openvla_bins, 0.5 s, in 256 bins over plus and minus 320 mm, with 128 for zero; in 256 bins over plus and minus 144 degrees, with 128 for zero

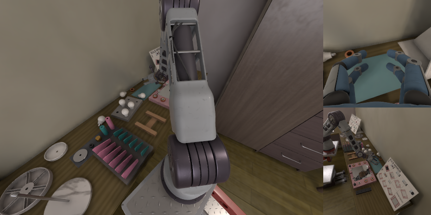R -118 -231 898, -56 -6 83, 73 -50 46, 46, tips 18 -31 147, 18 31 147, -18 31 147, -18 -31 147. Base. Camera 571, 0 -70 -72

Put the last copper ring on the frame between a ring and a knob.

79 139 128 128 120 121 93 128 128 128 128 128 128 128 128 128 128 128 128 128 128 128
